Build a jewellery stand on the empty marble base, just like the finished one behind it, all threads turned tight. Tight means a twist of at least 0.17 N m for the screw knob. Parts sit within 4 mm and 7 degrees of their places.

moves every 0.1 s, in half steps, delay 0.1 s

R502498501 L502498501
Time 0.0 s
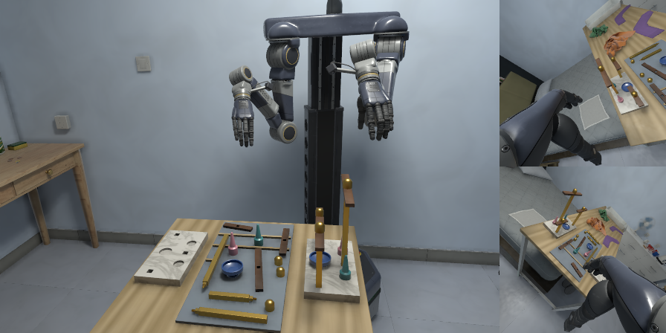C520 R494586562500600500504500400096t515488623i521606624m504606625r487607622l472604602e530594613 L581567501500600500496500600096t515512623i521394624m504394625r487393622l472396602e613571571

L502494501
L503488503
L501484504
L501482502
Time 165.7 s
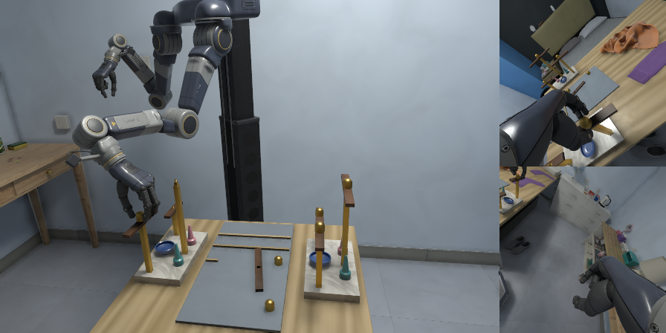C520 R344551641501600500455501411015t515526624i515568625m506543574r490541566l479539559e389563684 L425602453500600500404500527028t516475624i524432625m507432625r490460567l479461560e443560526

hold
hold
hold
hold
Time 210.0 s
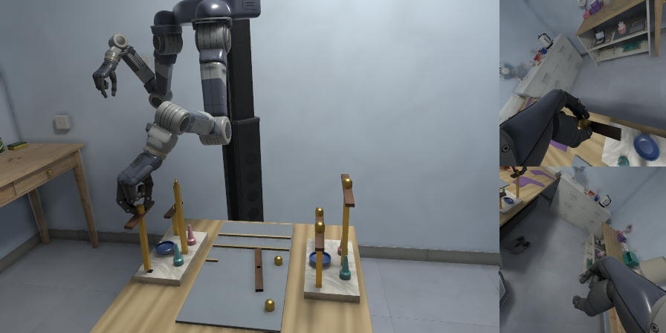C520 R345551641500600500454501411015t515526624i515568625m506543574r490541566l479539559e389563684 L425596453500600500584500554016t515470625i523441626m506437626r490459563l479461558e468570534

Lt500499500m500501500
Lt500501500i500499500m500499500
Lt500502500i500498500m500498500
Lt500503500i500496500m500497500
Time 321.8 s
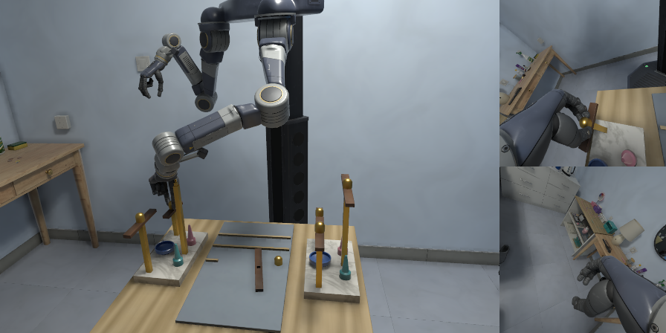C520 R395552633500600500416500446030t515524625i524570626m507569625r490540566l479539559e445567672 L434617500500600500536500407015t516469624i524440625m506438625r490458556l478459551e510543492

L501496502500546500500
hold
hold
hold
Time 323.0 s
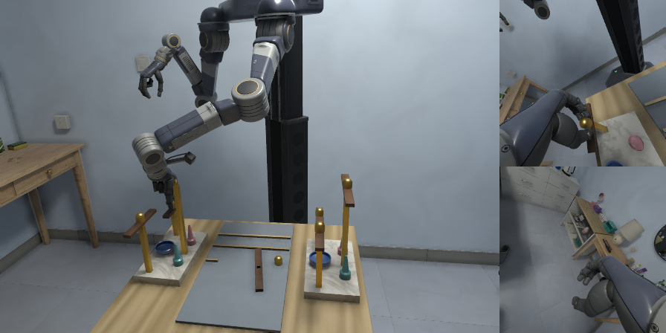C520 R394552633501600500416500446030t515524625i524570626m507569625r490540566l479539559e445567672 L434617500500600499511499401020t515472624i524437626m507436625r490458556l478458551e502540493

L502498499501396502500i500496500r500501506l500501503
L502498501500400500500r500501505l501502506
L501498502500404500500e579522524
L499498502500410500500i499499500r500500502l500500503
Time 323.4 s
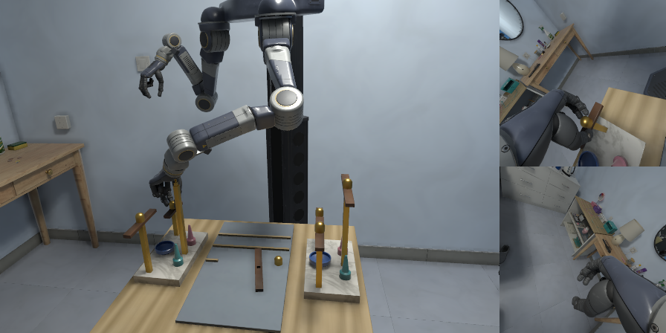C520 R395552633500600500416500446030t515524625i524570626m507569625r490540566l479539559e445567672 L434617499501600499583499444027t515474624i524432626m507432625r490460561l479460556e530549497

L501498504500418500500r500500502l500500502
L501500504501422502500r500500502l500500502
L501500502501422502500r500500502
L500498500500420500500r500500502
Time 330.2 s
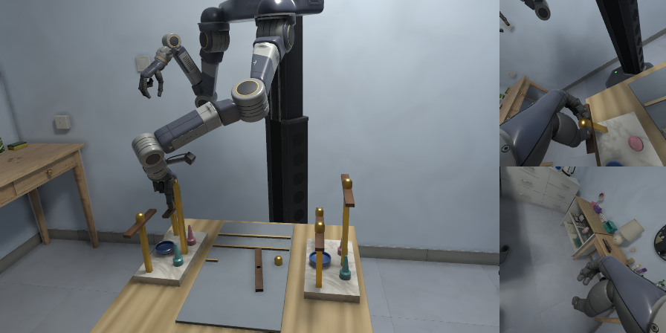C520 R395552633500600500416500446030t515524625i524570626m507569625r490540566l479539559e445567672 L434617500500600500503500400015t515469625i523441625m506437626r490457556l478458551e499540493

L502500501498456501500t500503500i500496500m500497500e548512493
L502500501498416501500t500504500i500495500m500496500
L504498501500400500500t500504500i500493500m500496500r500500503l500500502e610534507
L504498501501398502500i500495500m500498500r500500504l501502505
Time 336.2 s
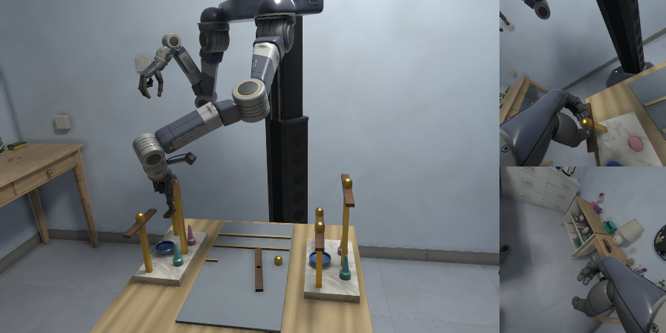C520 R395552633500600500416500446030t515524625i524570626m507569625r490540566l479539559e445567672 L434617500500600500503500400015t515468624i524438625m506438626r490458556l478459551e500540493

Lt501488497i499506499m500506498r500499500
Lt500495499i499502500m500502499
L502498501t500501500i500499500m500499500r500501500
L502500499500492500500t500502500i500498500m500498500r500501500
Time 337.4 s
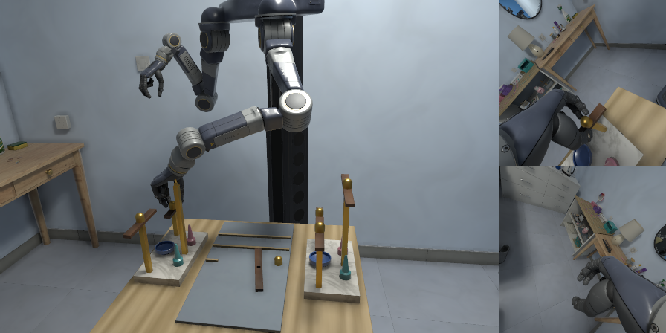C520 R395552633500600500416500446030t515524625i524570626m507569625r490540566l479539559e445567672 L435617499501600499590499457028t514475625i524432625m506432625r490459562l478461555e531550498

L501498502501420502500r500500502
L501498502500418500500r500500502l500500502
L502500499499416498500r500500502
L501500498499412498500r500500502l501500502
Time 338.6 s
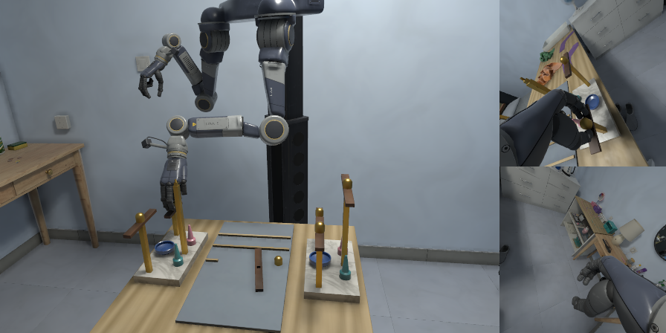C520 R395552633500600500416500446030t515524625i524570626m507569625r490540566l479539559e445567672 L434617500500600501497499600028t514475625i523432625m506432625r490459566l479461559e513570527

L501498502500396500500
L502498501500402500500e414464495
L503498503500440500500
L502498501500480500500
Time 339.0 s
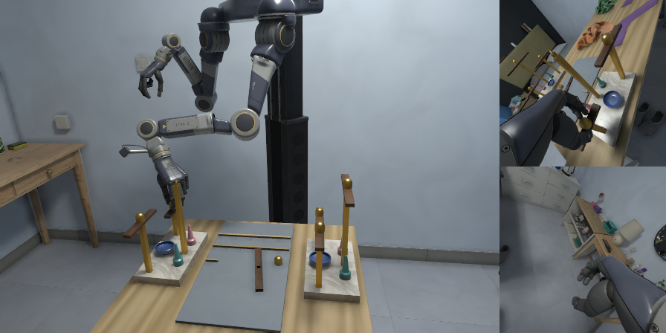C520 R394552633500600500416500446030t515524625i524570626m507569625r490540566l479539559e445567672 L434617500500600500424500565028t514475625i523432625m506432625r490459566l479461559e490562524

hold
hold
hold
hold
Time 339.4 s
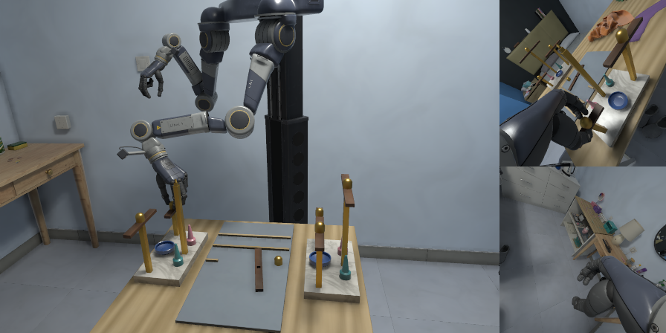C520 R395552633500600500416500446030t515524625i524570626m507569625r490540566l479539559e446567672 L434617500500600500421500562028t514475625i523432625m506432625r490459566l479461559e490562524

L501500498
L503500497
hold
hold
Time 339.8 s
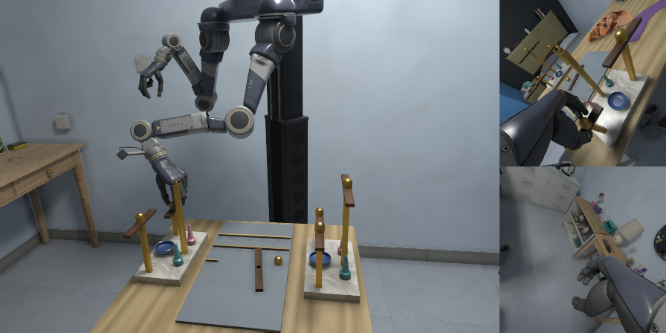C520 R394552633500600500416500446030t515524625i524570626m507569625r490540566l479539559e445567672 L434617500500600500421500562028t514475625i523432625m506432625r490459566l479461559e490562524

hold
Lt501494500i500505500m500504500
hold
L502498501t500494500i500505500m500504500
Lt500495500i500505500m500504500
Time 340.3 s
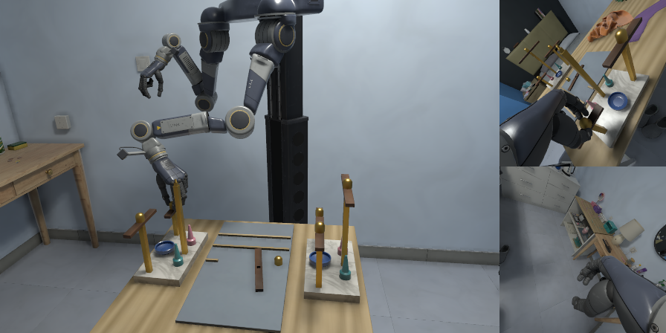C520 R395552633500600500416500446030t515524625i524570626m507569625r490540566l479539559e445567672 L434617500500600500421500562020t515471625i523436626m506435625r490459566l479461559e490562524

Lt500500499i500505500m501500500
L502500499500508500500t500497499i500502500m500501500
L502500499500544500500t501490497i500503498m500503498r500500499l500500499
L504498499500584500500t501485496i499504498m500506498r500500497l500500497
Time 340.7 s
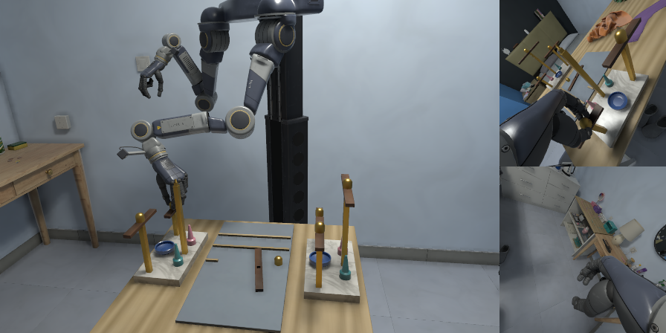C520 R394552633500600500416500446030t515524625i524570626m507569625r490540566l479539559e445567672 L434617500500600500426500568018t515470624i524439626m506436625r490459566l479461559e493564524

L504498501500602500500t501489497m500505498e589532500
L504500501500604500500t500490497r500500497l501500497
L502500501500602500500t500488496i499506498m499507497r499500497
L502500501500600500500t500487496l501499498e593522543
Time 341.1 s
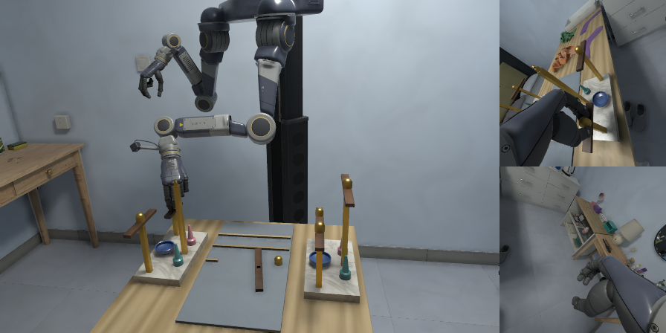C520 R395552633500600500416500446030t515524625i524570626m507569625r490540566l479539559e445567672 L434617500500600500493500600015t516467624i523439625m506436625r491459562l479461556e514571527

L502500501500596500500r500500497l500500498
L502498499500592500500i499506498l500500498e562512551
L499498498501594502500t499487496r500499497l500500498e551502521
L501498498501596502500e552484463
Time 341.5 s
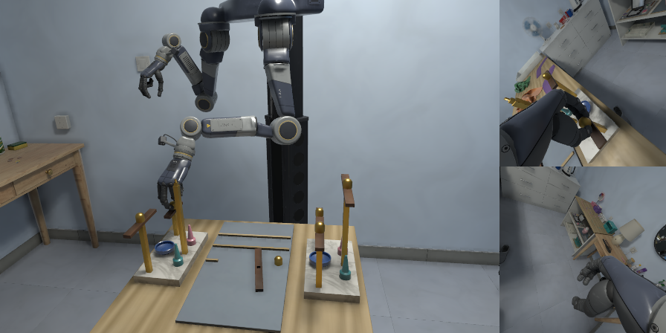C520 R395552633500600500416500446030t515524625i524570626m507569625r490540566l479539559e445567672 L434617500501600500555499584015t516467624i524439625m505436625r490460559l479460554e526573536

L503498497498596501500
L505500496500592500500r500499498l500499499
L506502498502588499500
L506502498502586499500
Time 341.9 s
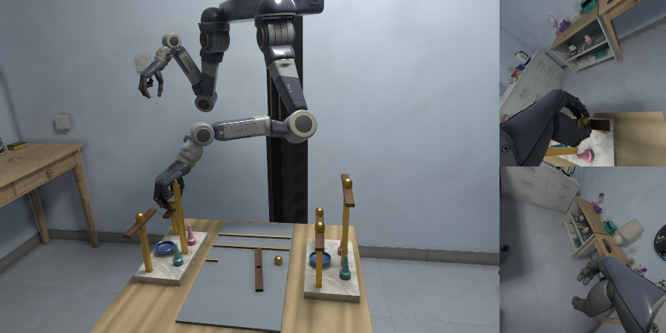C520 R395552633500600500416500446030t515524625i524570626m507569625r490540566l479539559e445567672 L434617500500600499598500518015t516467624i523439625m505436625r490458557l479459552e537562513

L503498495502584499500
L501498496502586499500
L501498498502590499500
L499496498502596499500
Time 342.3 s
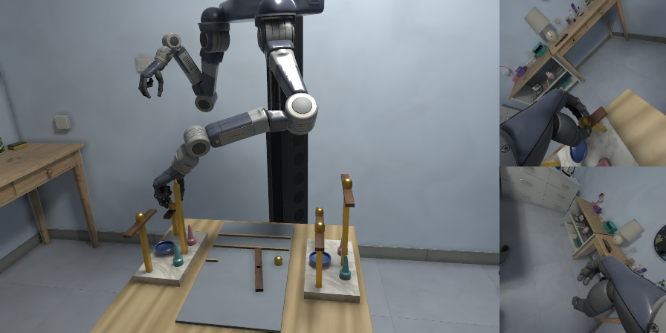C520 R395552633500600500416500446030t515524625i524570626m507569625r490540566l479539559e445567672 L435617500501600499589499454014t516467624i523439625m505436625r490458556l478459551e528550497

L499496498501602502500
L498496501501604502500
L501496502500604500500e380456487
L501496502500584500500
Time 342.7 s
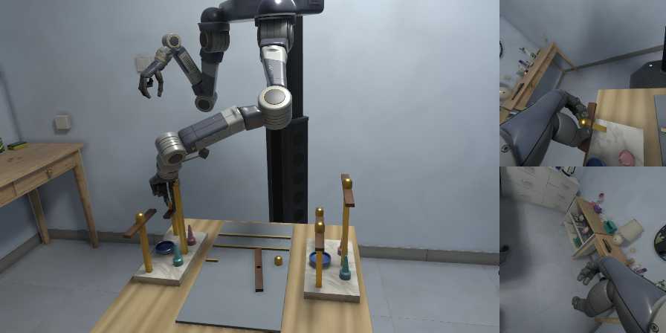C520 R395552633500600500416500446030t515524625i524570626m507569625r490540566l479539559e445567672 L434617500500600500531500405014t516467624i523439625m505436625r490458556l478459551e506542493

L500496500501542502500
L501496502501512502500
hold
hold
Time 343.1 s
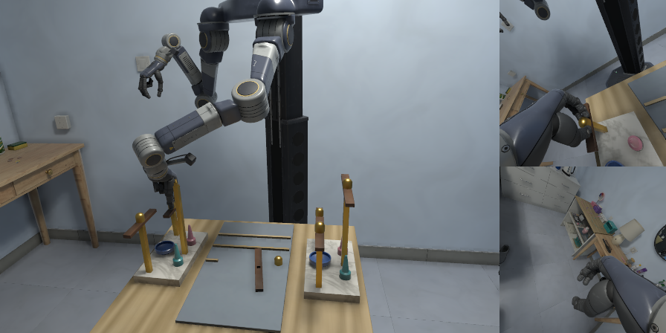C520 R395552633500600500416500446030t515524625i524570626m507569625r490540566l479539559e446567672 L434617500500600500502500400015t516467624i523439625m505436625r490458556l478459551e499540493

hold
Lt499487496m501507497r499499499l500499499
hold
hold
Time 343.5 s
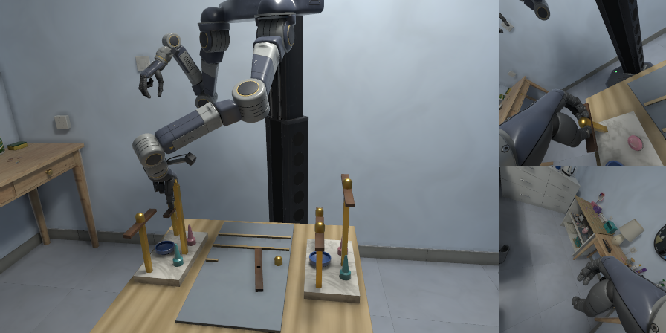C520 R395552633500600500416500446030t515524625i524570626m507569625r490540566l479539559e446567672 L434617500500600500503500400015t515467624i523439625m506436625r490458556l478459551e499540493

hold
Lt499493498i500503499m500504498
Lt500499500i500501500m500501500
Lt500501500i500499500m500499500
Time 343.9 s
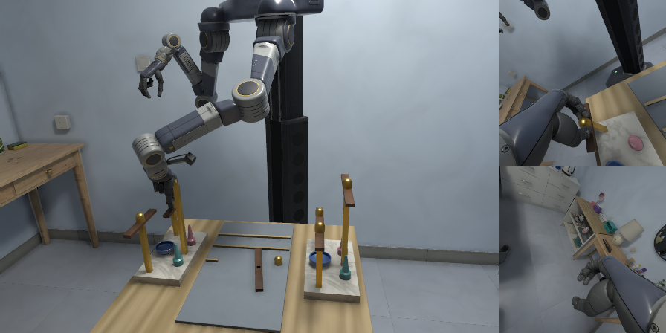C520 R395552633500600500416500446030t515524625i524570626m507569625r490540566l479539559e446567672 L434617500500600500503500400015t515467624i524439625m507436625r490457555l478458551e499540493

L503500503500492500500t500502500i500497500m500497500
L502500501499456498500t500503500i500496500m500496500
L504498501499416498500t500503500i500496500e593530497
L504498501500398500500t500504500i500497500m500499500r500501502l500501501
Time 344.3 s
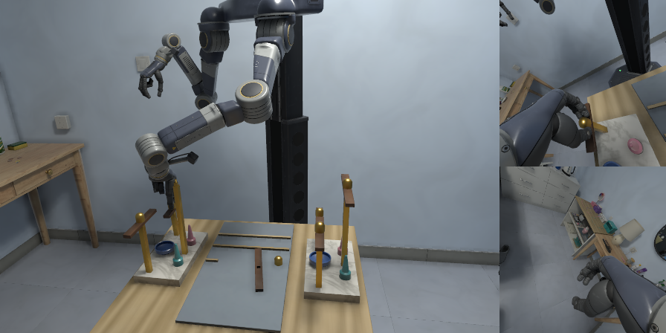C520 R394552633501600500416500446030t515524625i524570626m507569625r490540566l479539559e446567672 L434617500500600500517500402021t515470624i524436625m507432625r490457555l478458551e504542493

L504500501499396502500i500497500r500501504l500501503e608536522
L502498501498400501500r500502507l501502506
L501498502500404500500l501501504
L499500502501410502500t500501500r500500503
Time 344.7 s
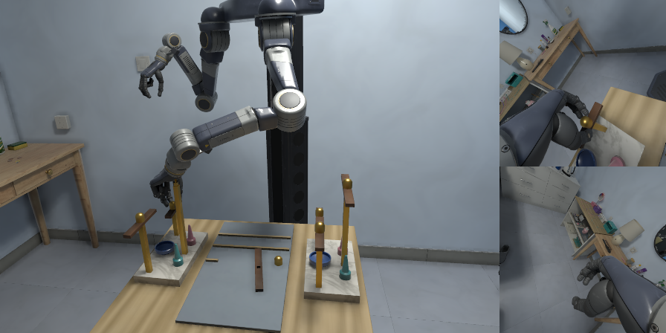C520 R395552633500600500416500446030t515524625i524570626m507569625r490540566l479539559e445567672 L435617500501600499581499442027t515474624i524432625m507431625r490459560l478460554e527549497

L499498504501416502500r500500502l500500502
L501498504500420500500r500500502
L501498502500418500500r500501503
L501498498500414500500r500500502l501500502
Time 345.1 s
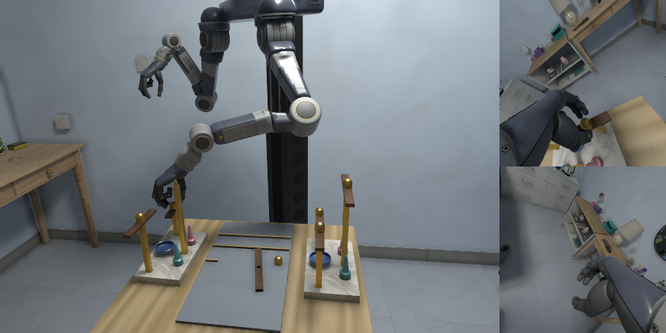C520 R395552633500600500416500446030t515524625i524570626m507569625r490540566l479539559e445567672 L434617500500600500600500504028t515474624i524432625m507431625r490459564l478460557e537558508

L501500498499410498500
L502502499499404498500
L504502501499402498500l500501501e443530565
L508506500499406496500
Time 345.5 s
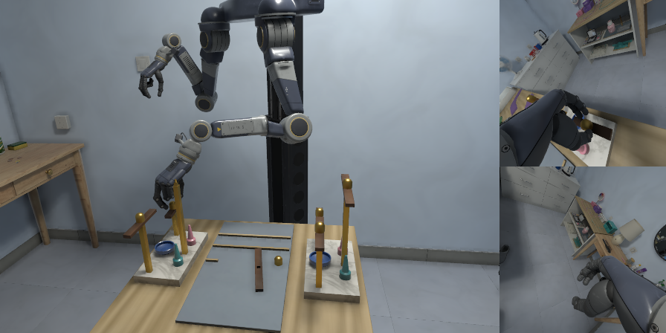C520 R395552633500600500416500446030t515524625i524570626m507569625r490540566l479539559e445567672 L433616500499600501575500566028t515475624i524432625m507431625r490460566l479460559e531572533

L508506498499410496500
L504502499499406498500e422480443
L502500499499400498500
L502498499499396498500
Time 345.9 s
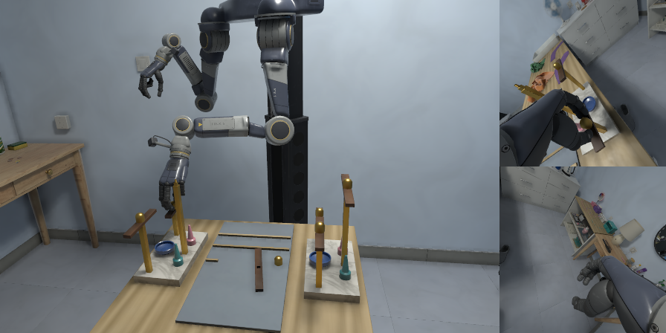C520 R395552633500600500416500446030t515524625i524570626m507569625r490540566l479539559e445567672 L434617500500600500503500600028t515475624i524432625m507431625r490459566l478461560e512570526

L501498502500394500500
L501498504500394500500
L501498504502402499500e413464493
L502498501502440499500
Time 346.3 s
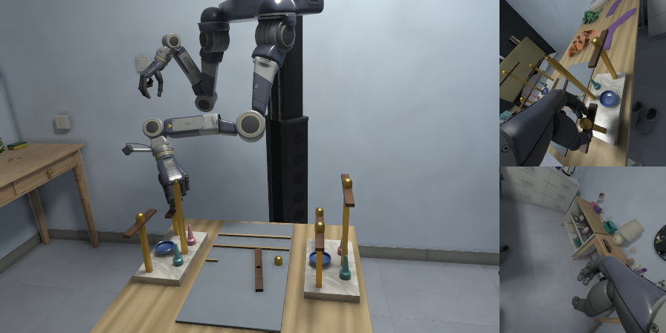C520 R394552633500600500416500446030t515524625i524570626m507569625r490540566l479539559e445567672 L434617500500600500430500572028t515475624i524432625m507431625r490459566l478461560e491563524

hold
L504498499500498500500
hold
Lt500496500i500503500m500504500
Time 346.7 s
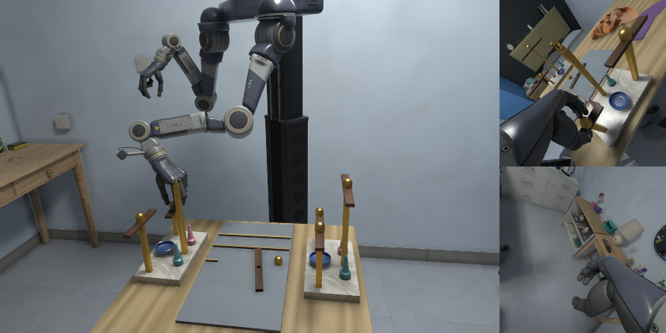C520 R395552633500600500416500446030t515524625i524570626m507569625r490540566l479539559e445567672 L434617500500600500419500558028t515475624i524432625m507431625r490459566l478461560e489562524

Lt500495500i500504500m500505500
Li500504500m500505500
Lt500496500i500504500m500505500
L504500499t500499500i500504500m500502500
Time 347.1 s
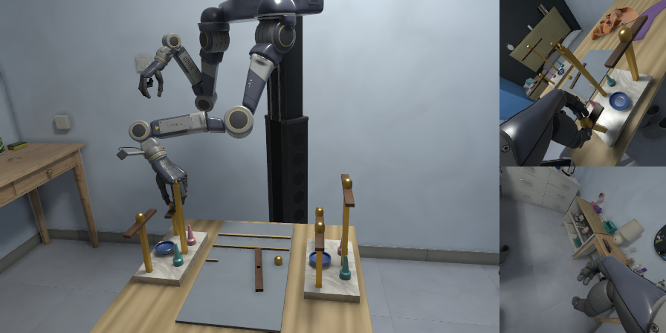C520 R394552633500600500416500446030t515524625i524570626m507569625r490540566l479539559e445567672 L434617500500600500419500559019t515470624i524436625m507436625r490459566l478461560e489562524

Lt500501500i500504500m499500500
L502500499500508500500t500498499i499500500m499502499
L502500499500546500500t501492498i499501499m500504498r500500499l501500499
L502500499500586500500t502486497i499504499m500506498r500500497l501500497
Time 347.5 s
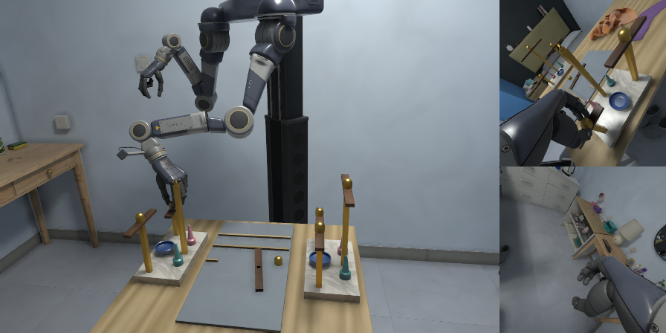C520 R395552633500600500416500446030t515524625i524570626m507569625r490540566l479539559e445567672 L434617500500600500420500561019t515471624i524438625m506437625r490459566l478461560e489562524

L504500501500602500500t501486496i499506498m500506498
L504500501501604502500t500486496i499507498m500507498r500500497l501500497e598530510
L504500501500604500500t499487496r500500497l501499497
L502500501500602500500
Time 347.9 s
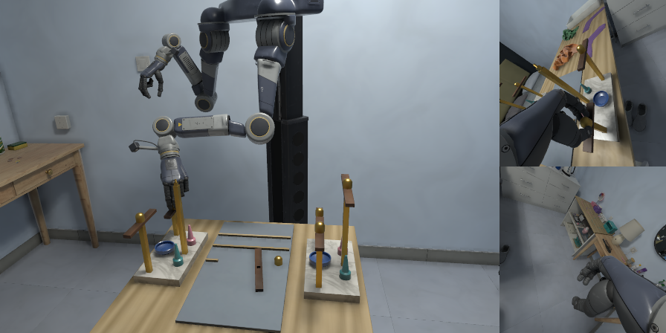C520 R395552633500600500416500446030t515524625i524570626m507569625r490540566l479539559e445567672 L434617500500600501490499600016t516468624i523438625m506438625r490460562l479461556e513571527

L502500501500598500500r500500497l500500498e582520556
L502500499500594500500l500500498
L501500498499594502500m499507497r500499497l500500498e552502529
L501498498499596502500
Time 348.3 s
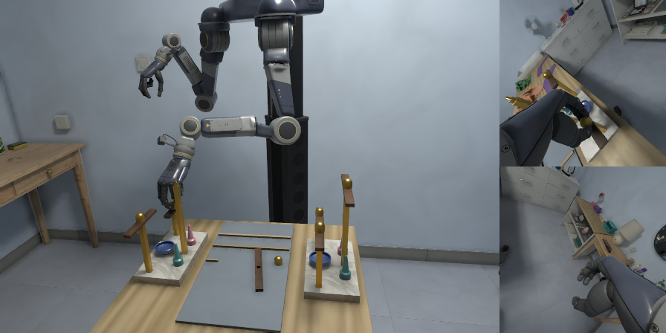C520 R395552633500600500416500446030t515524625i524570626m507569625r490540566l479539559e445567672 L434617500501600501553499585016t516468624i524438625m507438625r490460559l479461554e526573536

L503498497498594501500t499487496r500499498l500499499
L505500496500590500500e541446379
L505502496502586499500
L505500496502584499500r500499499l500499499
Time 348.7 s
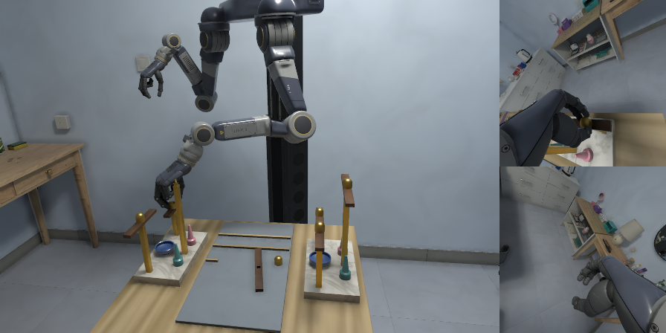C520 R395552633500600500416500446030t515524625i524570626m507569625r490540566l479539559e445567672 L434617501500600499596500529015t515468624i523438625m506438625r490459557l478460552e536567522

L503500497502584499500
L503500495500586500500
L501498496500592500500
L499498498502598499500
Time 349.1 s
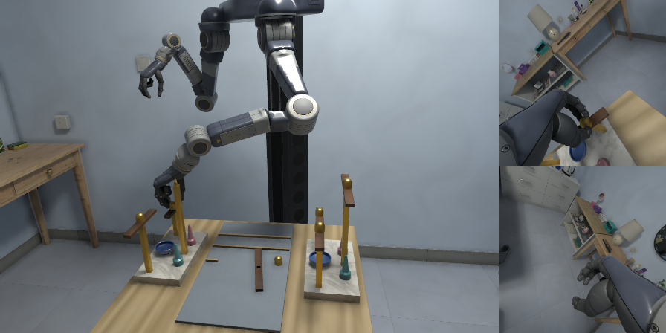C520 R395552633500600500416500446030t515524625i524570626m507569625r490540566l479539559e445567672 L435617500500600499594499465015t515468624i523438625m506438625r490458556l478459551e533553501

L498498499502602499500
L498498501500606500500
L501498502500608500500t498487496r499499499
L501496502502594499500e387460498
